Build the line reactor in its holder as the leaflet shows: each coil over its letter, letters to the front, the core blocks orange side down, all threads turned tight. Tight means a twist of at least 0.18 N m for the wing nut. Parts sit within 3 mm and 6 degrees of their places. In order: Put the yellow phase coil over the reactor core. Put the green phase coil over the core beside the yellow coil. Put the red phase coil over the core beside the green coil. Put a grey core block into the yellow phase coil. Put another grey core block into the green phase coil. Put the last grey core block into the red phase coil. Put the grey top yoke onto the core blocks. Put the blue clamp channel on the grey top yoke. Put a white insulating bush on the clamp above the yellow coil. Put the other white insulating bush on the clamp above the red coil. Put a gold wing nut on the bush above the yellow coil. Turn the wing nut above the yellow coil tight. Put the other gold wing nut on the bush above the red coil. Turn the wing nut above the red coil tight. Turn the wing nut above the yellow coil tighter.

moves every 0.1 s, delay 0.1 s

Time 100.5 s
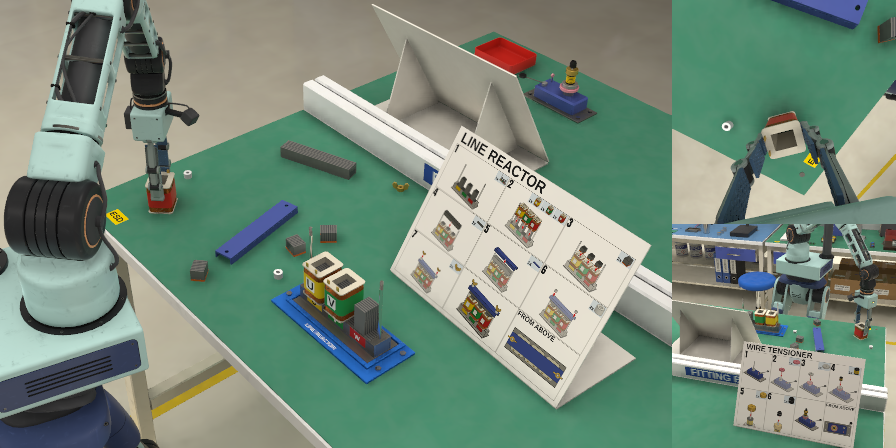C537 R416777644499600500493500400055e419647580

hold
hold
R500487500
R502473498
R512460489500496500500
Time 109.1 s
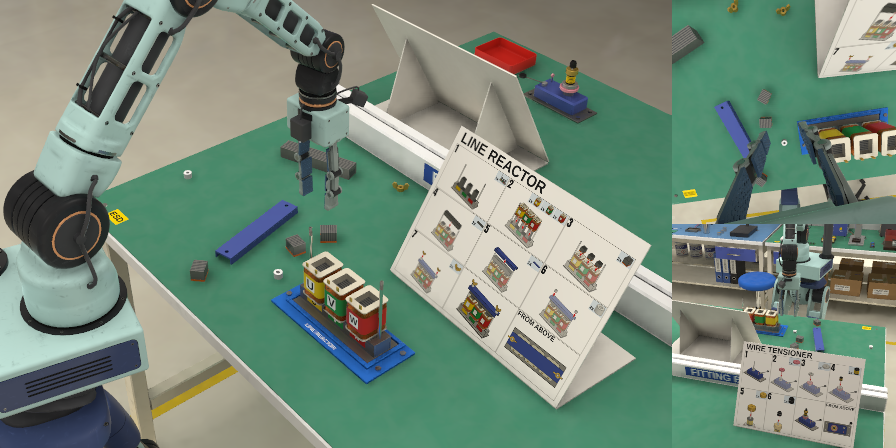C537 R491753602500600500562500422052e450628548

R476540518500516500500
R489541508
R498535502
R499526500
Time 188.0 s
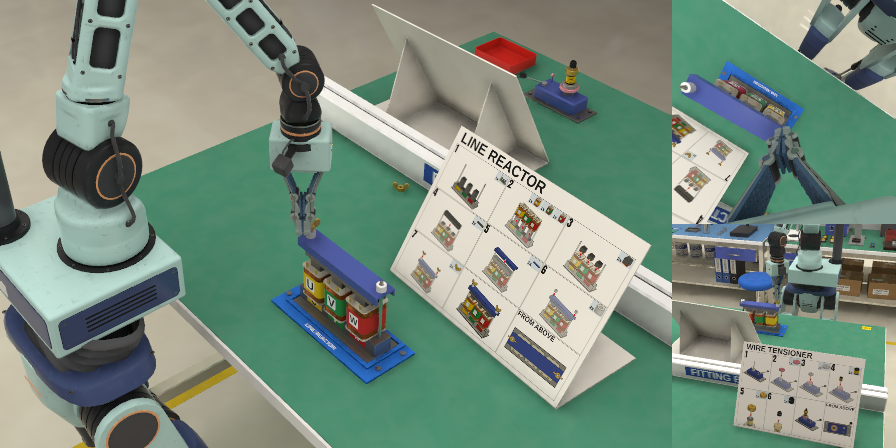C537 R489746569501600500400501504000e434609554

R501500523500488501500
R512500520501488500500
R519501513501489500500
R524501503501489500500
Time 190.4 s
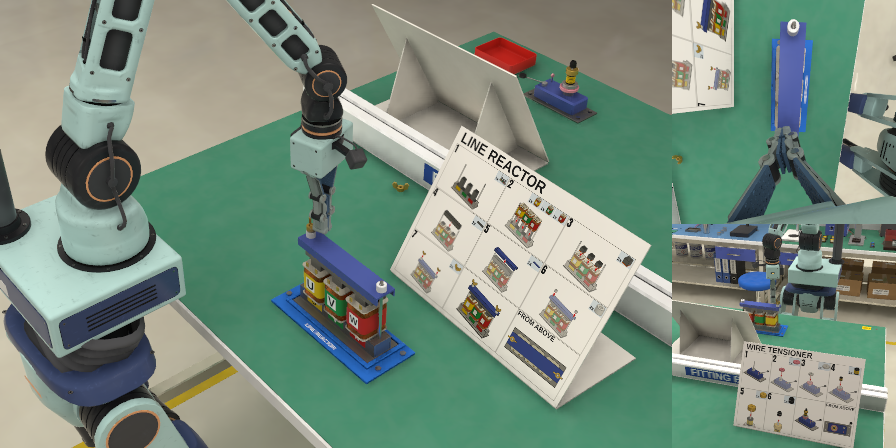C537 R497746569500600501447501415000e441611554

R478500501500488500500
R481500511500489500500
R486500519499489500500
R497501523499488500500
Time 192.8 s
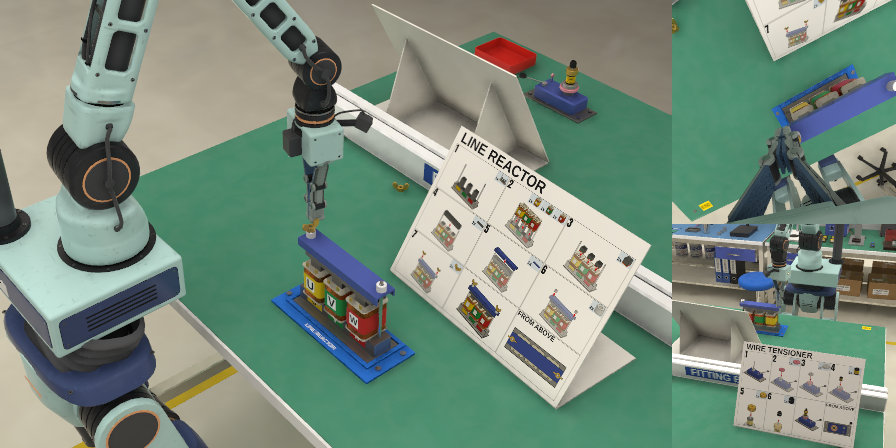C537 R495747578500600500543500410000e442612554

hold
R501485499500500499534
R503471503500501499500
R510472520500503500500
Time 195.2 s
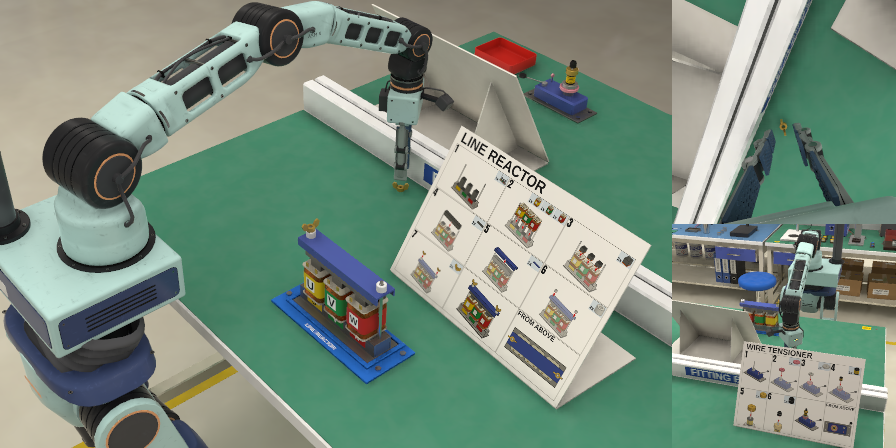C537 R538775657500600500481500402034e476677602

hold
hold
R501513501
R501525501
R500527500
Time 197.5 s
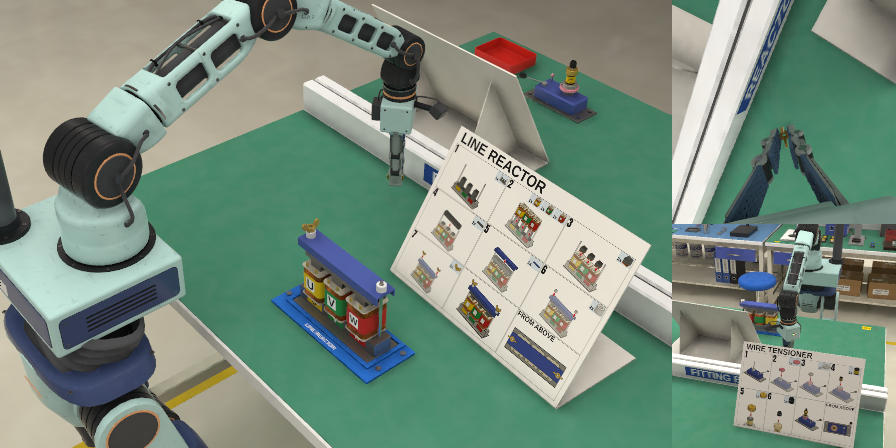C537 R533773646501600501483502402014e473664599

R476479445499495501500
R477480445499494501500
R479479444498494502500
R482480444498494502500
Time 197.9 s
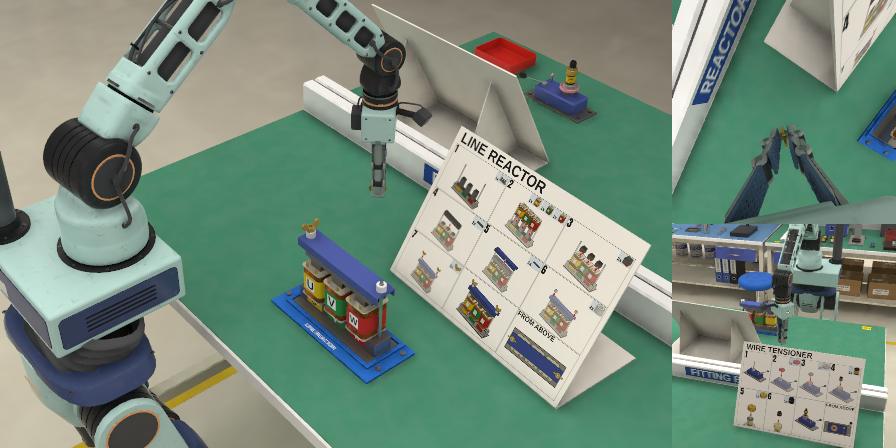C537 R522763619501600501492502400014e465635583

R485480443499494501500
R489479441499494501500
R493478440499494501500
R497479441499494501500
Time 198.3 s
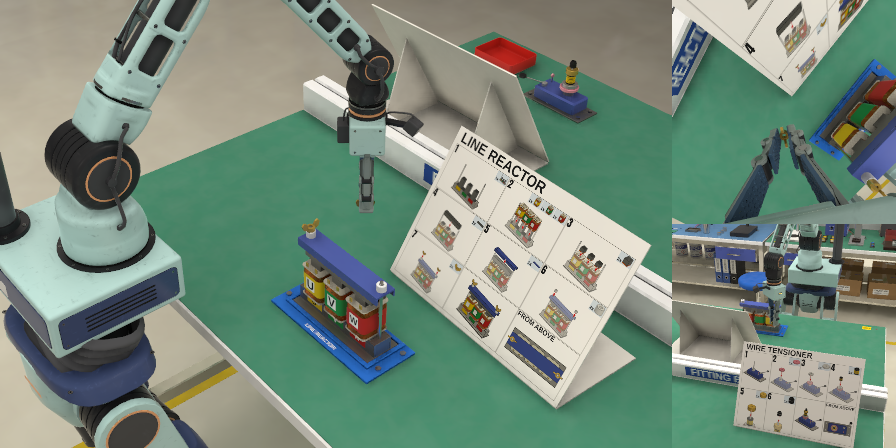C537 R517754596501600501500501400014e460625571

R501480441499494501500
R504480441499494501500
R507479441499495501500
R508479441499495501500
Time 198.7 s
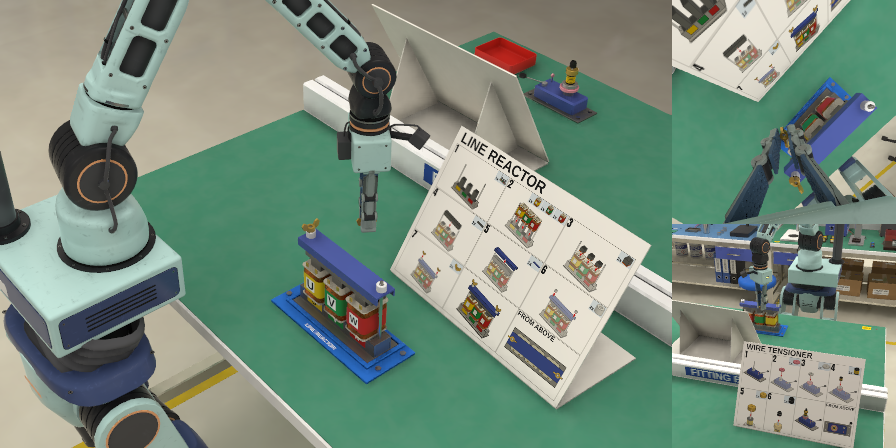C537 R518744567501600501510501400014e453616553

R509481441499495500500
R509484444499496500500
R508493452
R507505463
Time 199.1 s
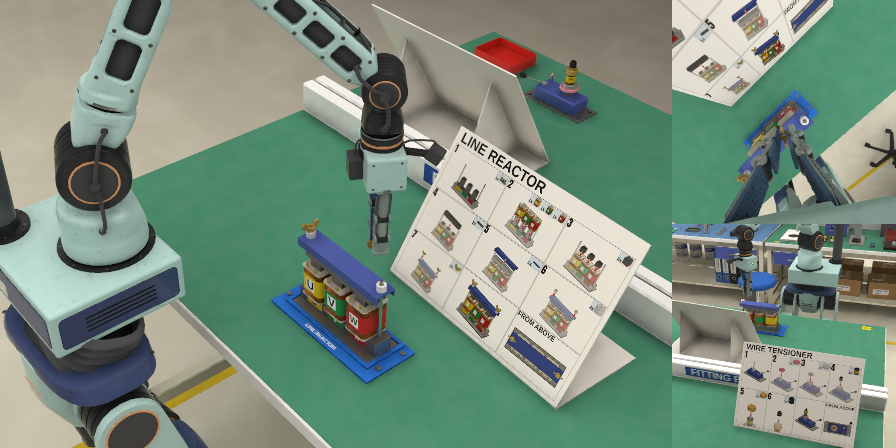C537 R521738543501600501516501401014e452614544

R504514479
R502516492
R500510499
R500504501
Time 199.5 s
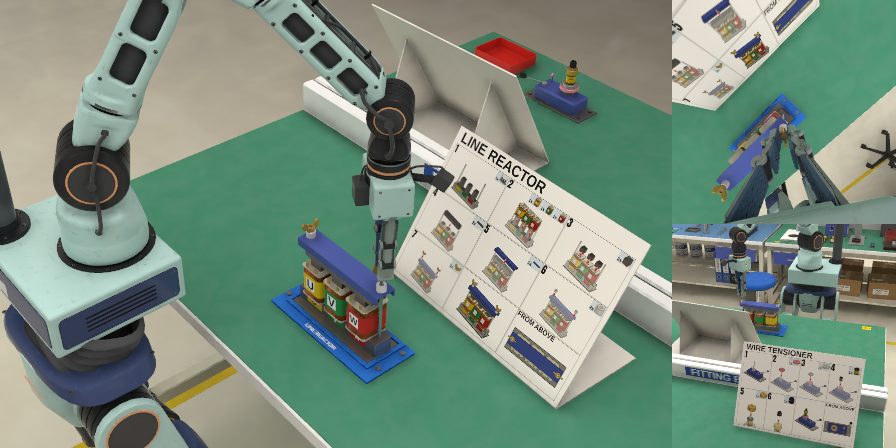C537 R523743537500600500516500401014e456616543

hold
hold
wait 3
R499502500
R499504500
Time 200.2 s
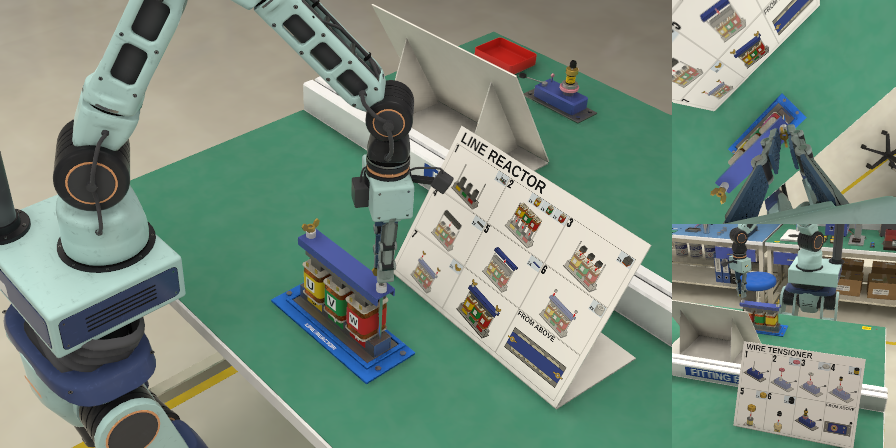C537 R523743537501600500515500401014e456616543

R500505500
R500505500
R500505500
R500504500
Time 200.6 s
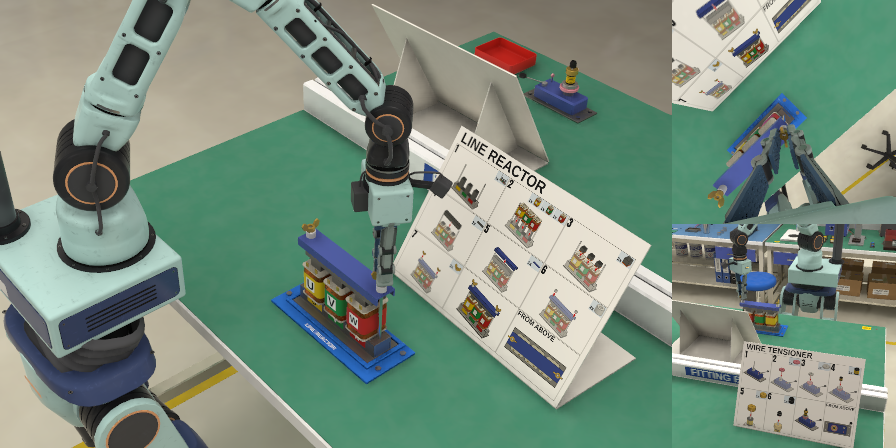C537 R522746537501600500515500401014e457617543

R500503500
hold
hold
R500501500500522500500
R500501499500545500500
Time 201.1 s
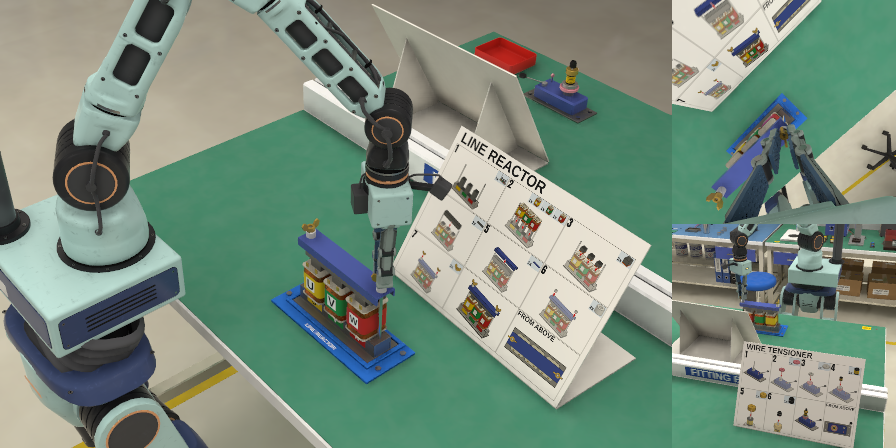C537 R522746537501600500511500401014e458617543

R500501499500554500500
R500501499500555500500
R500501499500555500500
R500501499500555500500
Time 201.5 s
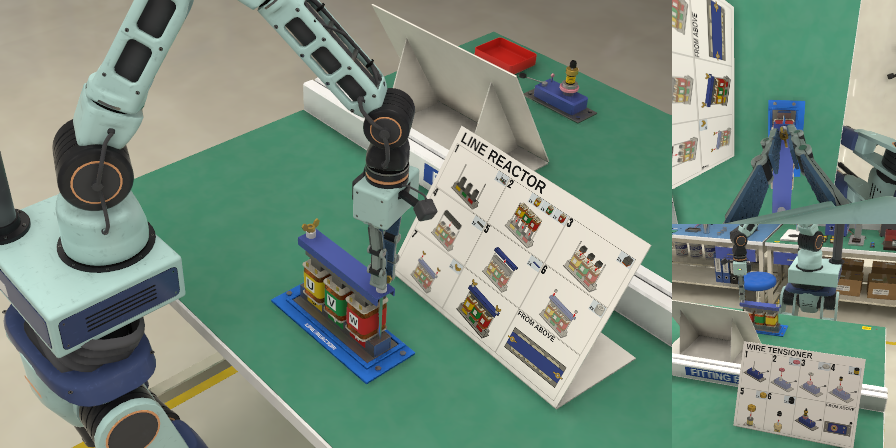C537 R522746537500600500436501423014e458618548

R499501499500554500500
R499501499500554500500
R499501499500556500500
R499501500500555500500
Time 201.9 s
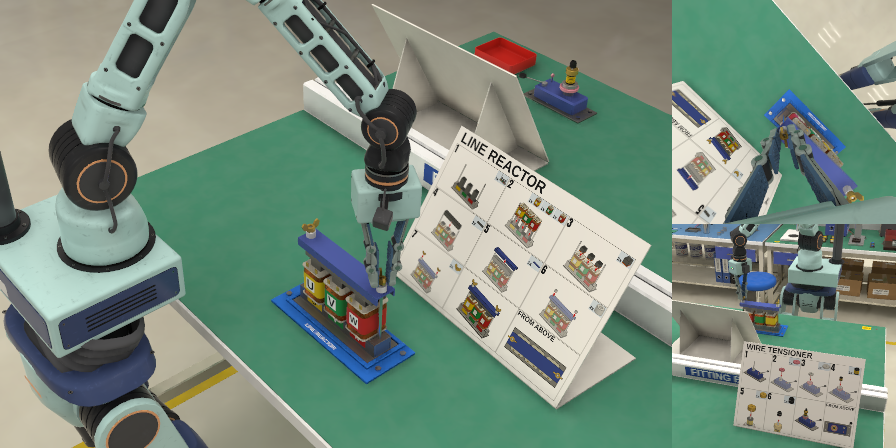C537 R522747537500600501400500495014e458619554

R499501500500554500500
R499501500500555500500
R500501500499554501500
R500501500499550501500
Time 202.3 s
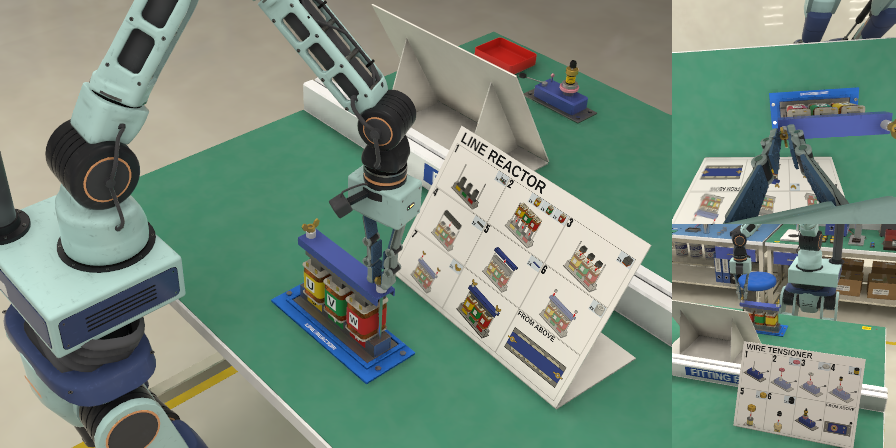C537 R522747537501600501429500571014e458620561

R500500500500531500500
R500500500500511499500
hold
hold
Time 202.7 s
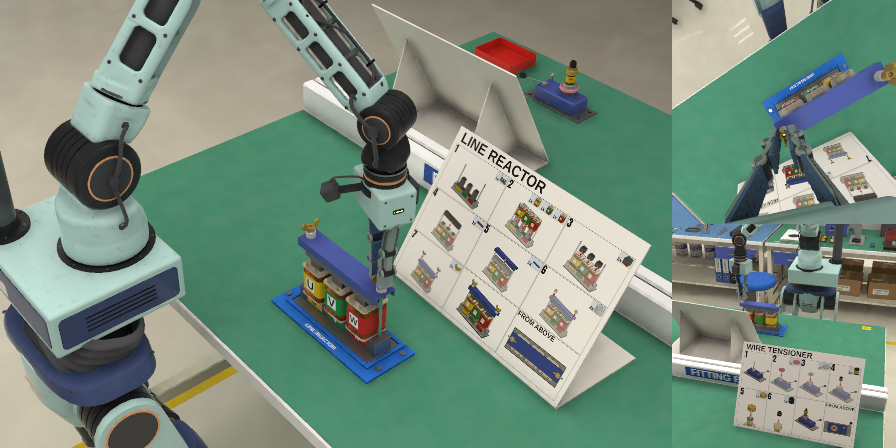C537 R522747537501600501461499592014e459622566

R500500499500500500510
hold
R500501500
hold
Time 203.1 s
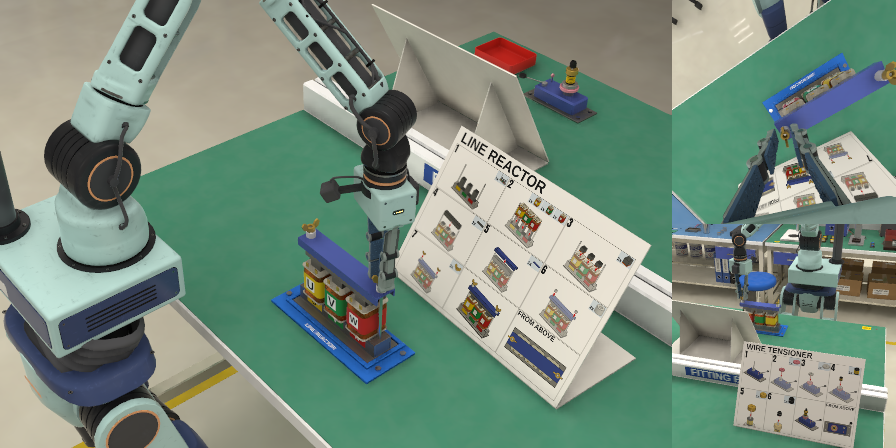C537 R522747537501600501461499592024e459622566

hold
hold
R500491500
R501483499499500501476
R504485494
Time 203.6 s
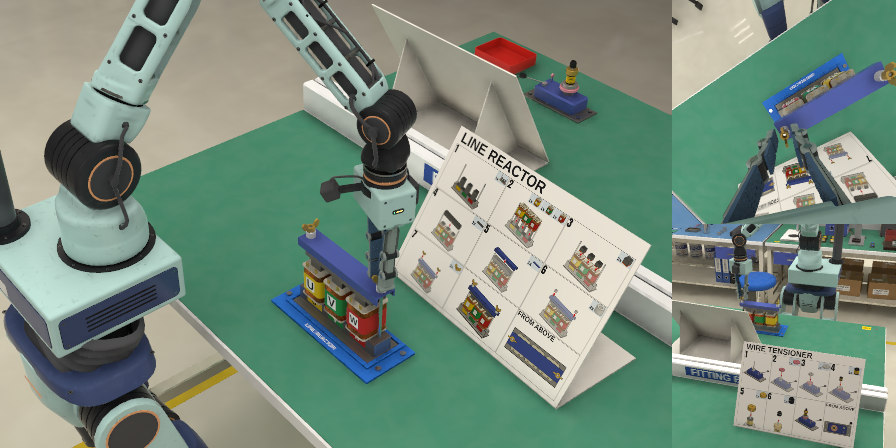C537 R522744537501600501461499592024e457621566

R506494489500500500500
R506502488
R504505490
R501508494
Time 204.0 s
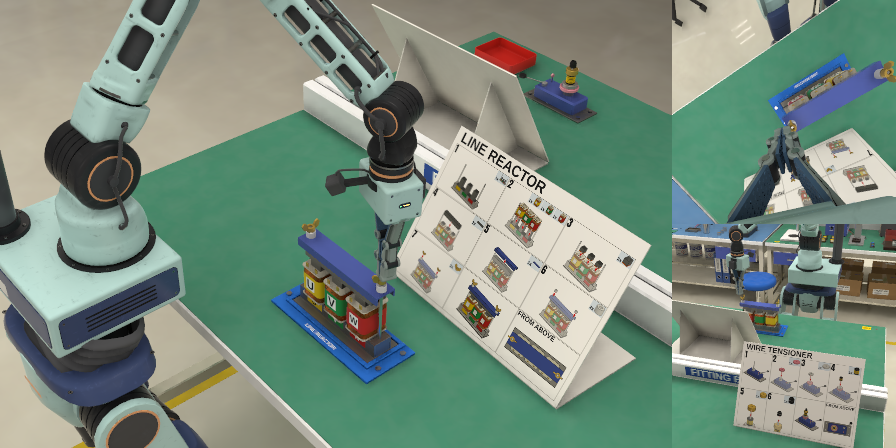C537 R524742533500600501461500592000e459622564

R496509497500499500500
R488506501500493500500
R482502504500487500500
R482500511500484500500
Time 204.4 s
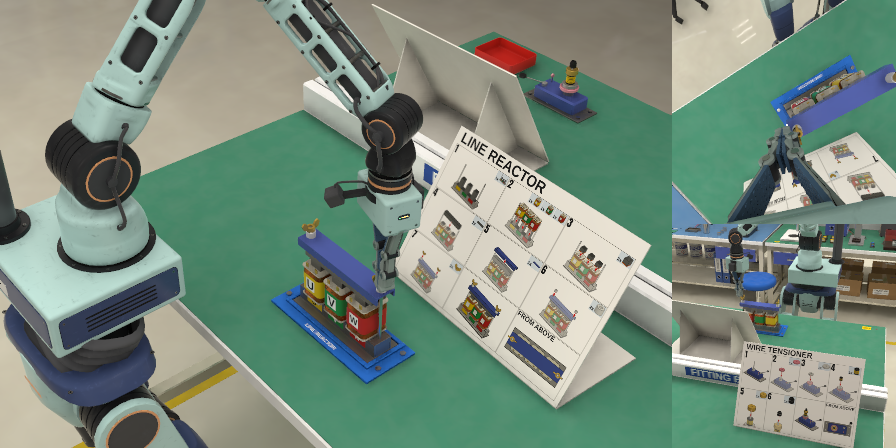C537 R522745532500600501457499590000e460622563

R488500517500483500500
R496500522500483500500
R505500521500484500500
R514500516500483501500
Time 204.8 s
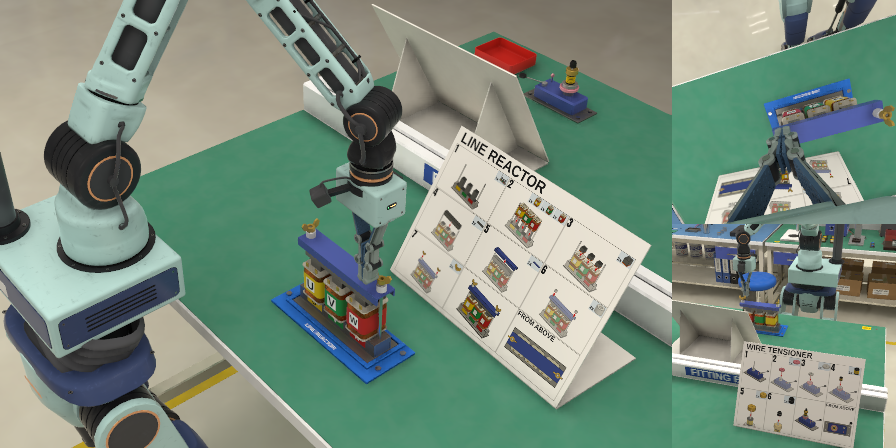C537 R517745538501600501436500577000e454619563

R521500511500483500500
R522500500500484500500
R519500490500484500500
R515500482500484499500
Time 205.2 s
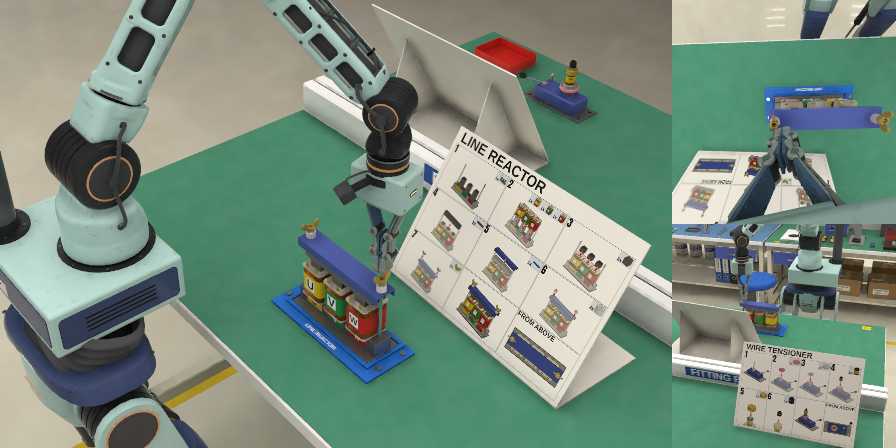C537 R523745543500600500419500558000e458621563

R506501478501484500500
R495500479500483500500
R487500479499483500500
R481500490500484500500
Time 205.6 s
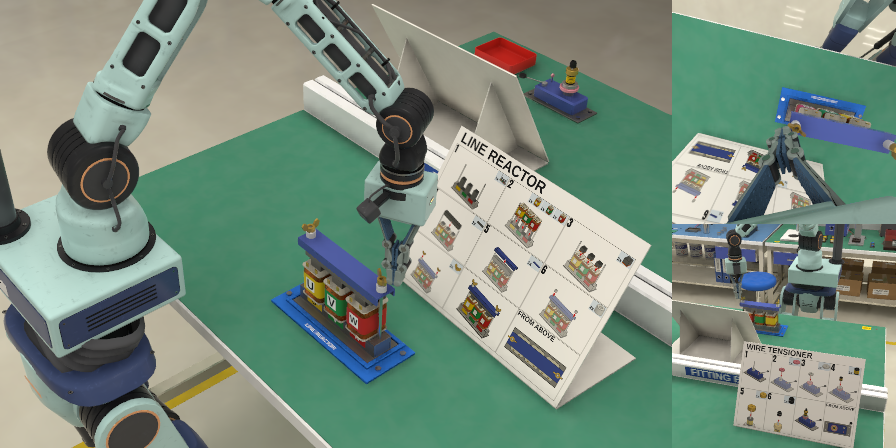C537 R527745535500600500407500536000e462622558

R478500499500484500500
R479500508500484500500
R484499516500483501500
R494500521500483501500
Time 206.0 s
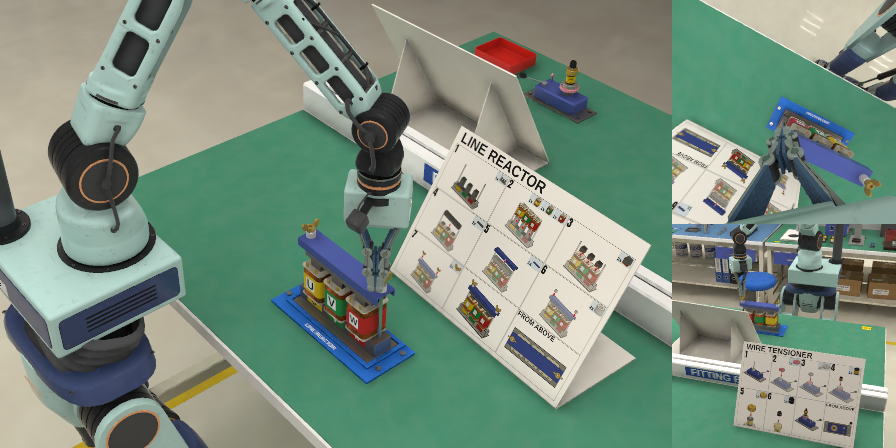C537 R518745533501600500401501512000e456617554

R503501523500484501500
R512500519500484501500
R519500511501484500500
R522500502501484500500
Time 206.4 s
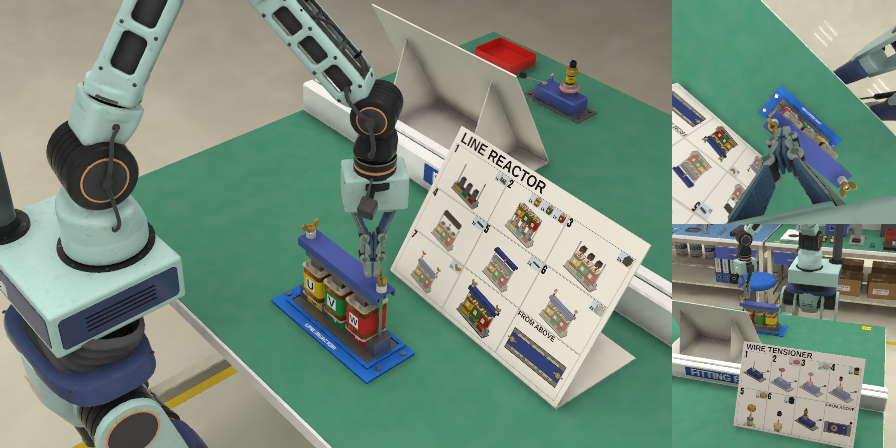C537 R519745542500600499401500487000e455617556

R522501494500484500500
R515501485500484500500
R509500478501483499500
R498500477501484499500
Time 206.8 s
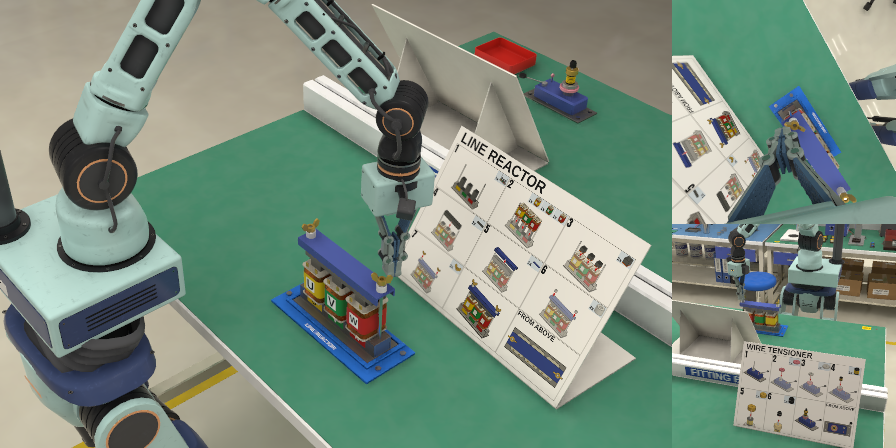C537 R527745540499600500407499463000e461620555

R489500481500484499500
R482500489499484500500
R478500496500484500500
R480500506500483500500
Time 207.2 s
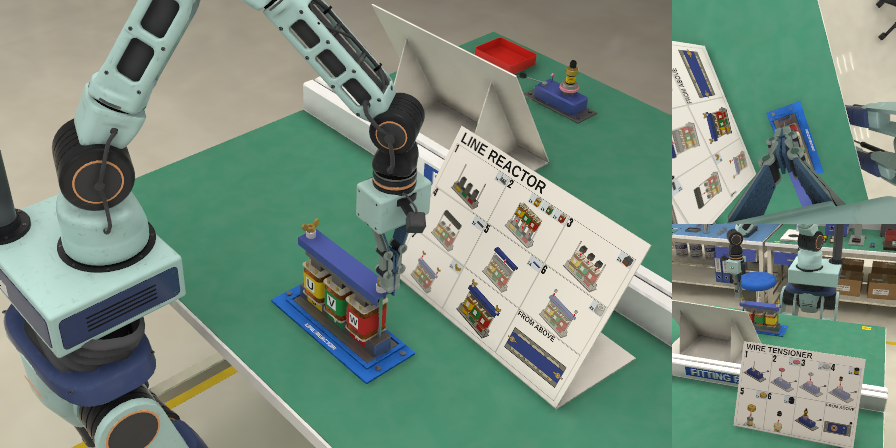C537 R523746532500600500419500441000e459618549

R483500514500484500500
R490500521500484501500
R500500522500484501500
R511500519500484501500
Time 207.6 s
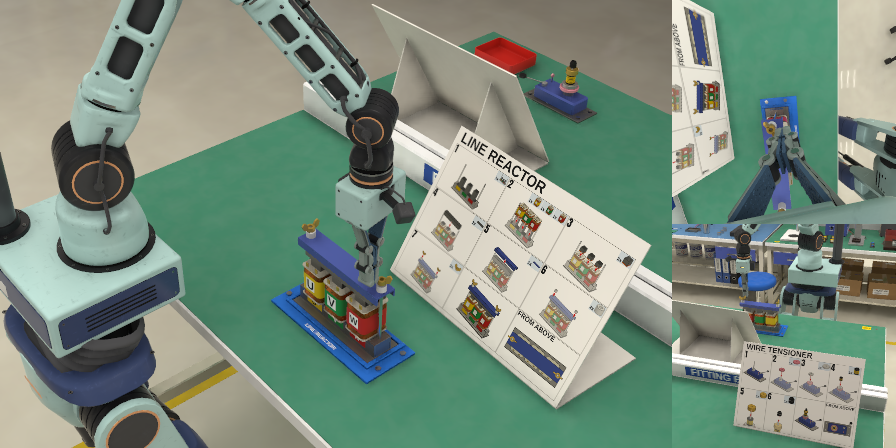C537 R517746537501600500437501423000e454615548

R517501517501483500500
R522500506500483500500
R522500495500484500500
R519500486501484499500
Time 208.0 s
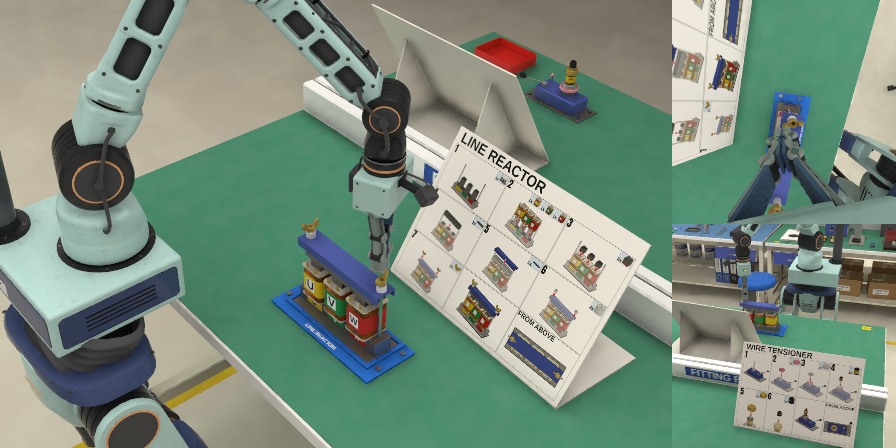C537 R522746543500600500458500409000e458617550

R510501480501483500500
R500500479500484499500
R492500478499484499500
R484500485500484500500
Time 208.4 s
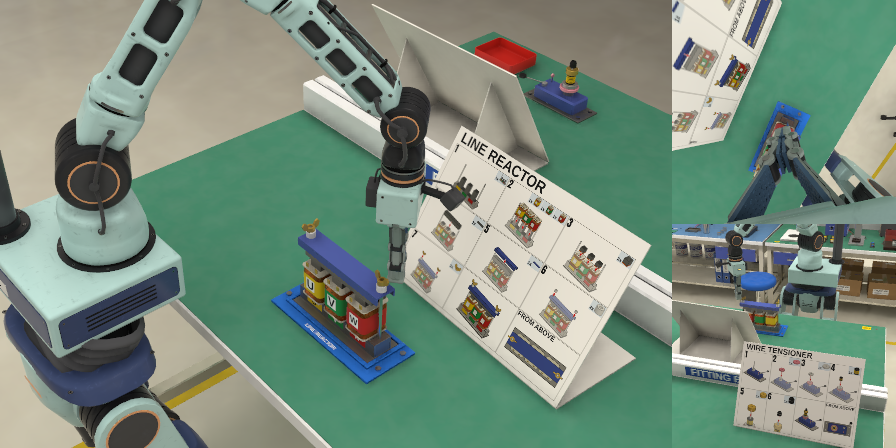C537 R527746536500600501482501402000e461619545

R479500494500483500500
R477500503499484501500
R481500512499484500500
R490500519500484500500
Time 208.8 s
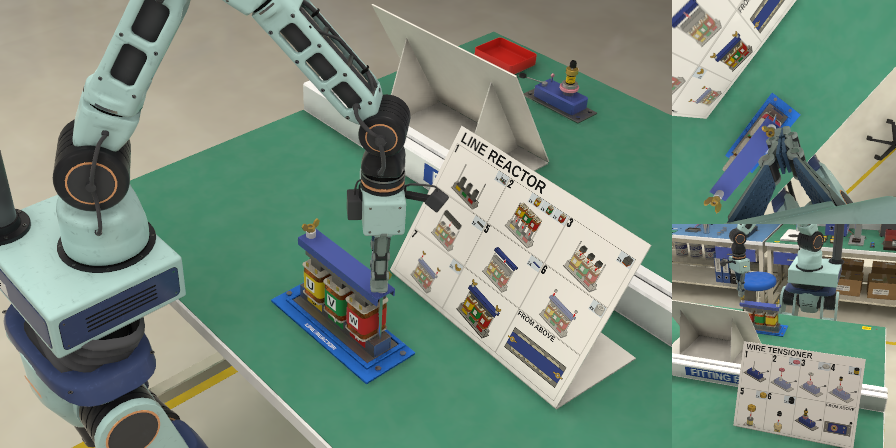C537 R519746532501600500507500400000e456616542

R497500523500483501500
R506501523500483501500
R515501516500484501500
R522500507501484500500
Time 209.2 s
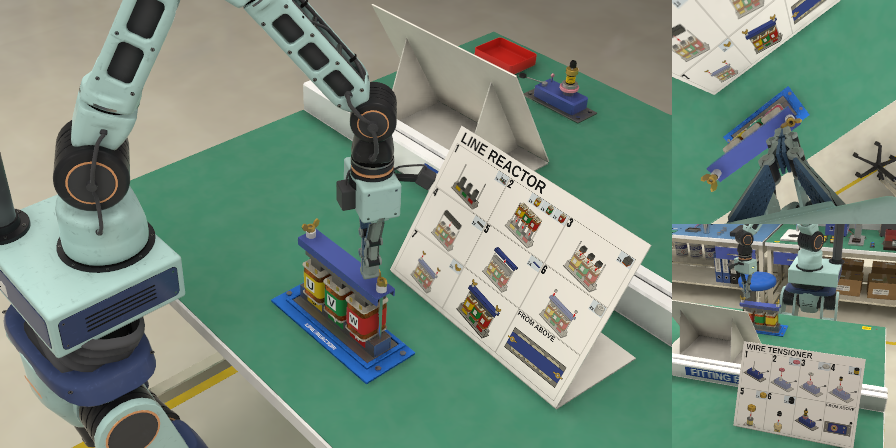C537 R518746541501600500532499405000e454615544

R523500498501484500500
R518500488500484500500
R513500482500483499500
R504500478500483499500
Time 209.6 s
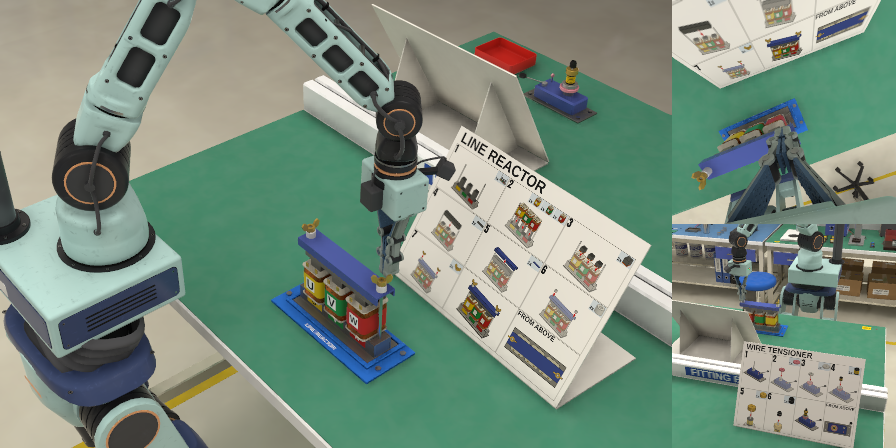C537 R527746540500600500557500418000e461619541

R493500479500484500500
R485500485500484500500
R479501490500484500500
R478500500500484500500
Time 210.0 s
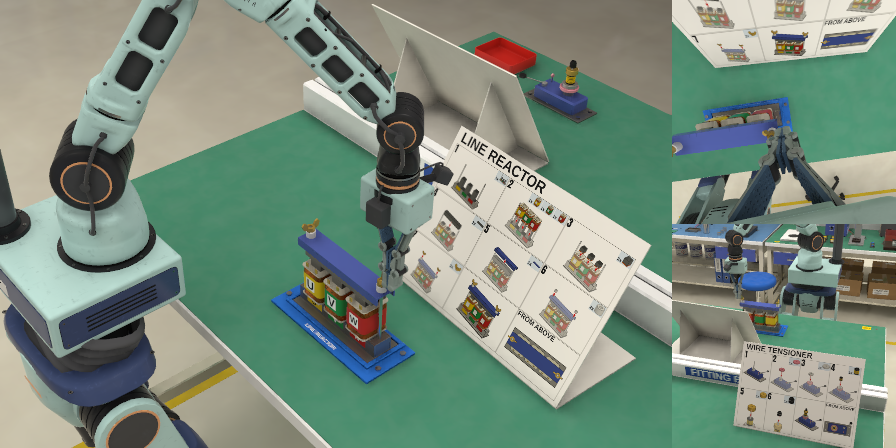C537 R525746533500600500574500432000e459618538

R480500510500484500500
R484501518500484501500
R495500522500483500500
R506500521500484501500
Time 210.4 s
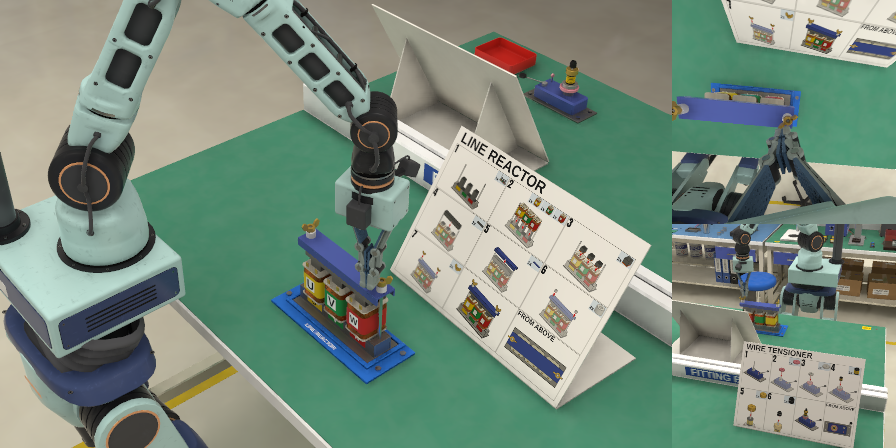C537 R516746537501600500589499455000e454615538

R512500519500485501500
R510500510500490500500
R504500503
hold
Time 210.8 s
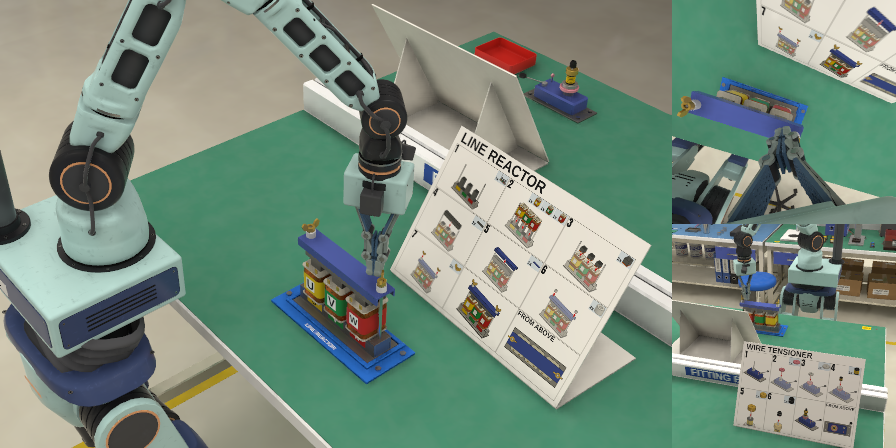C537 R520746543500600500596500472000e456616539

hold
R500496500
R500492499500500500520
R501490497
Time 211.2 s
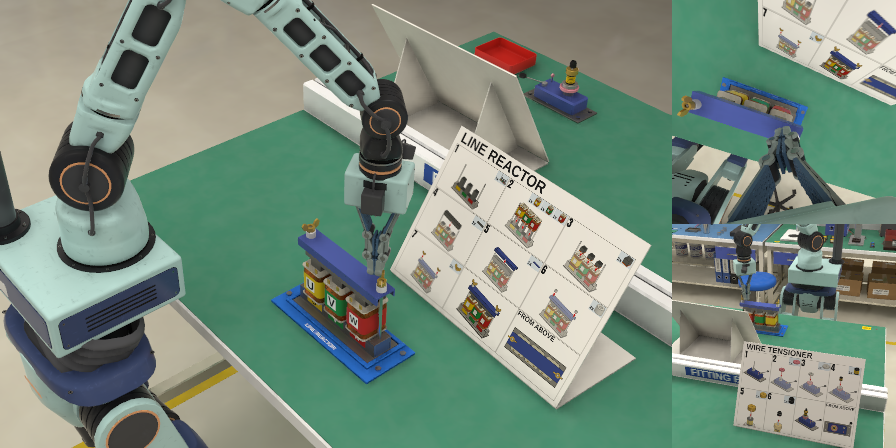C537 R520745543500600500596500472000e455615539

R503492494
R505496488
R506500485
R504501490
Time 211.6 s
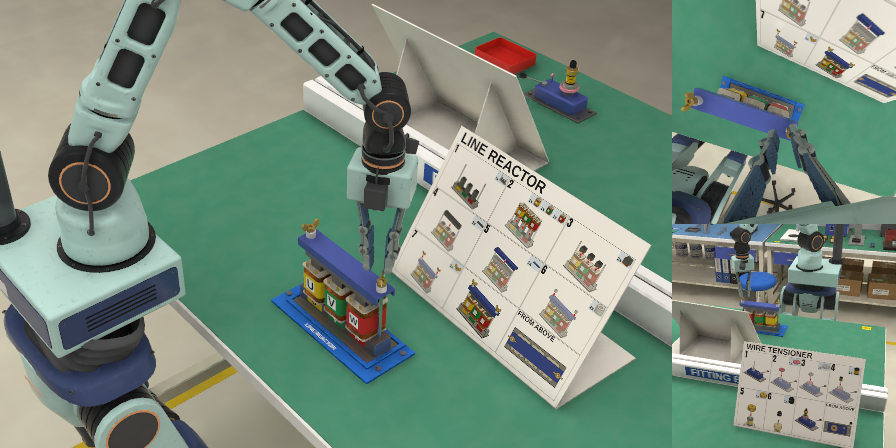C537 R521742540500600500596500472020e455615538

hold
hold
hold
hold
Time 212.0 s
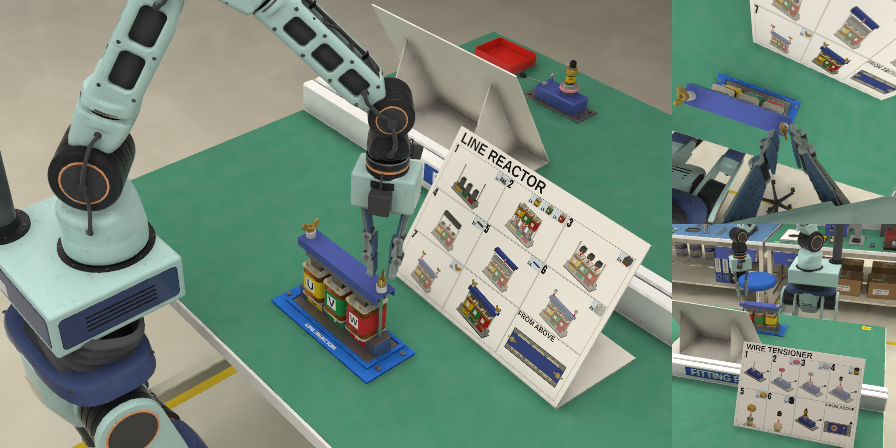C537 R522742538500600500596500472020e455616537

hold
hold
R500505499500497499494
R500509499500495499500
R500508499500496500500
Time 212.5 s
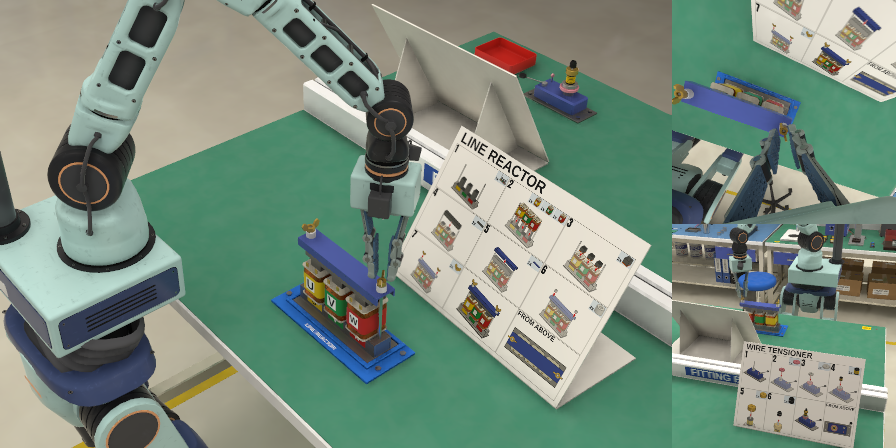C537 R522744537501600500597499476014e456616537

R500505500
R500503500
R500501500
hold
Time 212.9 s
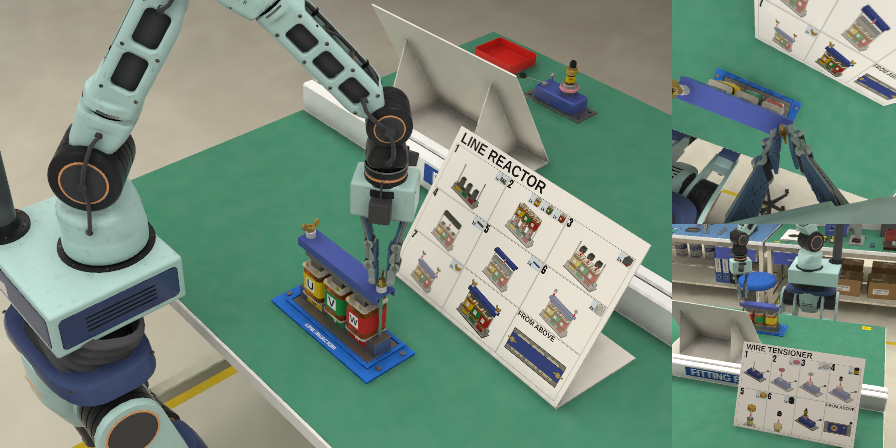C537 R522746537501600500597499478014e457616536

R500500500500500500486
hold
hold
hold
hold
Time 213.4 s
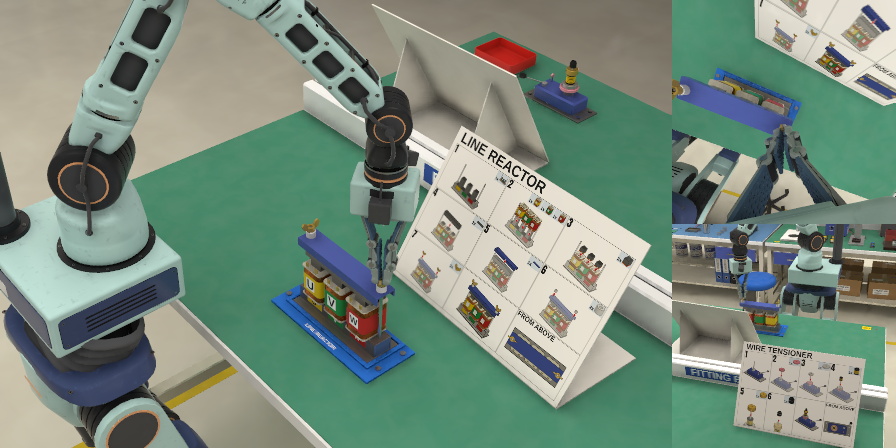C537 R522746537501600500597499478003e457616536

hold
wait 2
R501500500500521500500
R501500500500542500500
R501500500500550500500
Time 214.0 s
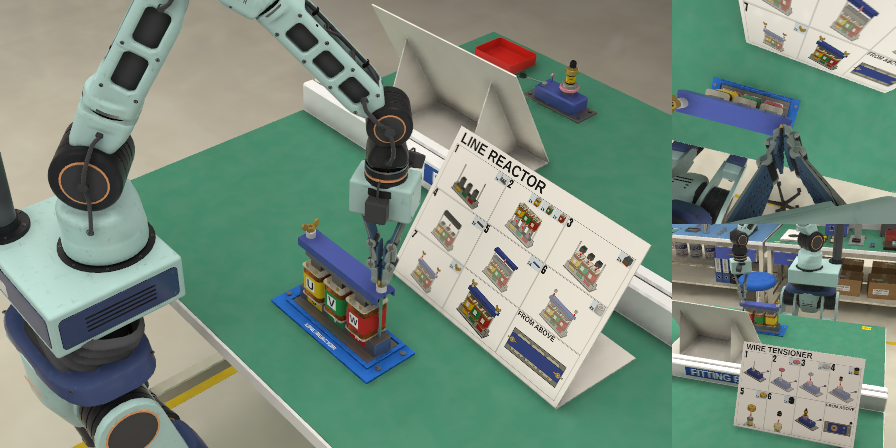C537 R522746537500600500590500457003e457616537

R501500500500550500500
R501500499500549500500
R501500499500550499500
R501500499500550499500
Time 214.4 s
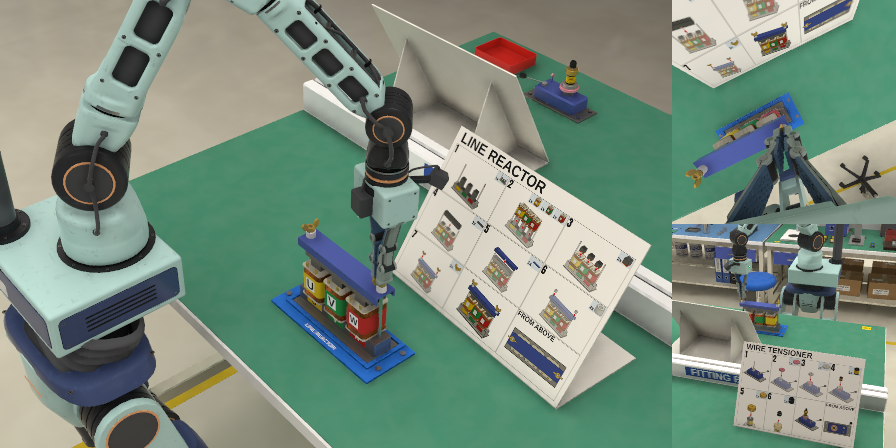C537 R522746537500600501536501407003e458617542

R501500499500551500500
R501500499500551500500
R501500499499548500500
R501500499499537500500
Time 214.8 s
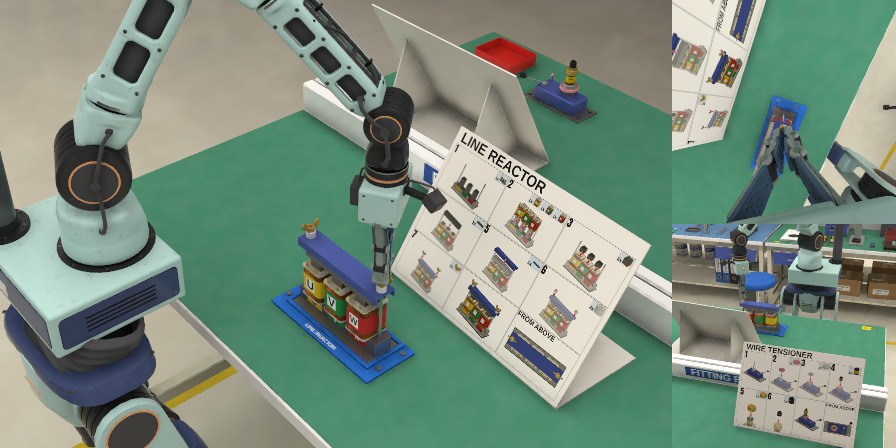C537 R522746537500600501463501407003e458617546

R501500499500525500500
R501500498500518500500
R501500498500518500500
R501500498500518500500
